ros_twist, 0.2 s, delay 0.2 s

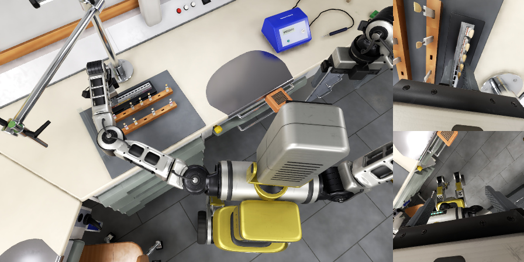R 295 -172 427, 0 0 -100, 0 -100 0, 110. L 432 597 67, 0 0 -100, 83 56 0, 19. Base. Camera -135 212 1033, 40 1 -92, 3 -100 0

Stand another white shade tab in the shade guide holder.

right_twist: {linear: {x: 0.000, y: 0.000, z: 0.000}, angular: {x: 0.00, y: 0.00, z: 0.00}}
right_gripper: {position: 0.110}
left_twist: {linear: {x: 0.000, y: -0.001, z: 0.026}, angular: {x: 0.00, y: 0.00, z: 0.00}}
left_gripper: {position: 0.020}
cmd_vel: {linear: {x: 0.000, y: 0.000}, angular: {z: 0.00}}
